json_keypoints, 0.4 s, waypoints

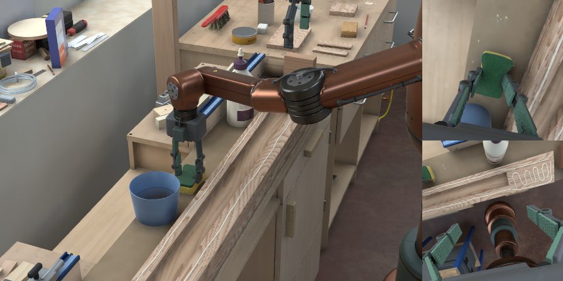R 510 -13 1258, 0 0 -100, 0 -100 0, 138. L 706 312 959, 0 -1 -100, -100 1 0, 48. Camera 0 1770 2021, 34 -79 -51, -92 -39 -2
{"right": {"points": [509.8, -12.6, 1378.0, 509.7, 66.5, 1258.1, 509.7, -91.5, 1258.0]}, "left": {"points": [705.0, 313.5, 1079.2, 671.5, 312.0, 959.1, 739.5, 311.5, 959.4]}}

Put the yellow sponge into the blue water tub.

{"right": {"points": [510.1, -12.2, 1378.0, 510.1, 66.9, 1258.1, 510.1, -91.1, 1258.0]}, "left": {"points": [705.4, 320.5, 1150.7, 671.6, 322.8, 1030.8, 738.5, 322.4, 1030.6]}}
